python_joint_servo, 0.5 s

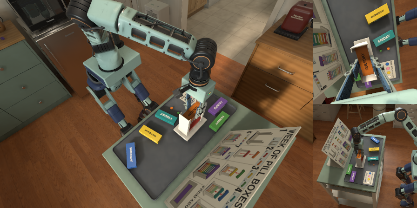R joints 31 42 52 83 -34 71 -62, 583 15 145, 0 0 -100, -100 5 0, 39. Torso joints 325. Camera 751 -319 717, -44 37 -82, 73 68 -9
arm.servo_j([0.543, 0.741, 0.911, 1.450, -0.600, 1.242, -1.084])
arm.gripper.move(0.039)
torso.move(0.325)

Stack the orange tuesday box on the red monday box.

arm.servo_j([0.525, 0.827, 0.858, 1.528, -0.674, 1.100, -1.030])
arm.gripper.move(0.028)
torso.move(0.326)
